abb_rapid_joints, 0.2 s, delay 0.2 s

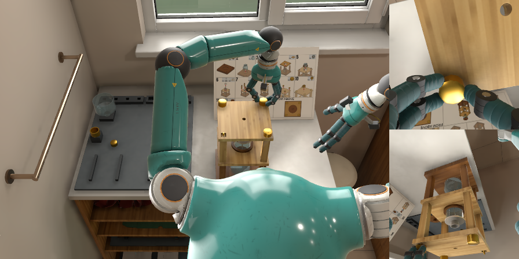R joints 61 86 -21 131 -61 76 79, 328 -171 1133, 14 53 -84, -97 24 0, 126, tips 0 -75 146, 12 74 147, -12 74 147. L joints 123 37 -93 80 -60 84 144, 467 5 1109, 1 -1 -100, 17 99 -1, 19, tips 0 18 145, 12 -18 146, -12 -18 146. Torso joints 484. Base. Camera -471 95 1971, 67 10 -74, 11 -99 -4
T_ROB_R: MoveAbsJ [61.2,86.5,-21.4,130.8,-61.0,75.9,78.6], vmax, fine, tool0;
T_ROB_R: g_MoveTo 126.1;
T_ROB_R: Set_thumb [0.0,-74.9,145.6];
T_ROB_R: Set_index [11.5,73.7,146.7];
T_ROB_R: Set_middle [-11.5,73.7,146.7];
T_ROB_L: MoveAbsJ [123.1,37.4,-93.1,80.2,-59.8,83.7,144.3], vmax, fine, tool0;
T_ROB_L: g_MoveTo 18.9;
T_ROB_L: Set_thumb [0.0,18.0,145.1];
T_ROB_L: Set_index [11.5,-18.2,146.2];
T_ROB_L: Set_middle [-11.5,-18.0,146.1];
Set_torso [484.3];
Set_base [0.0,0.0,0.0];

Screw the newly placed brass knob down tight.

T_ROB_L: MoveAbsJ [117.8,37.0,-85.0,78.7,-65.0,88.9,90.7], vmax, fine, tool0;
T_ROB_L: g_MoveTo 4.4;
T_ROB_L: Set_thumb [0.0,5.1,140.1];
T_ROB_L: Set_index [11.5,-7.5,142.5];
T_ROB_L: Set_middle [-11.5,-8.3,143.3];
Set_base [0.0,0.1,0.0];
